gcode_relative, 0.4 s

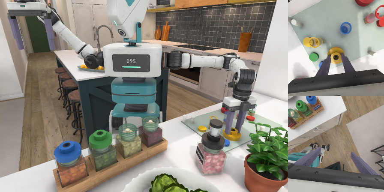R 343 -376 408, 0 0 -100, 0 -100 0, 128. L 366 496 40, 0 0 -100, -28 96 0, 42. Base. Camera 1068 134 500, -92 -6 -39, -7 100 0

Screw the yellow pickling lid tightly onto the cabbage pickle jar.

T2 G91 G1 X0.9 Y-2.1 Z52.6 A0.0 B0.0 C0.0 S32.4
